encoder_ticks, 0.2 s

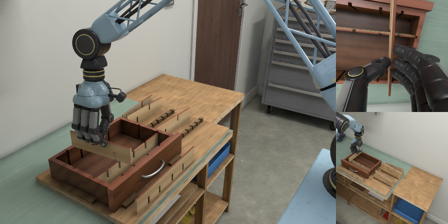R joints 13 40 31 94 -15 54 -76, 742 132 168, -7 11 -99, -11 99 12, 0, tips 0 -14 176, 30 10 178, 0 10 178, -30 9 178. Torso joints 467. Base. Camera 60 725 700, 52 -72 -45, -81 -59 1
2196,2498,2396,3118,1880,2663,1188,0,0,-14,176,30,10,178,0,10,178,-30,9,178,467,0,0,2048

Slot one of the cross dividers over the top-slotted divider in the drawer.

2165,2512,2382,3105,1883,2652,1241,0,0,6,166,30,-1,173,0,-1,173,-30,-1,173,467,0,0,2048
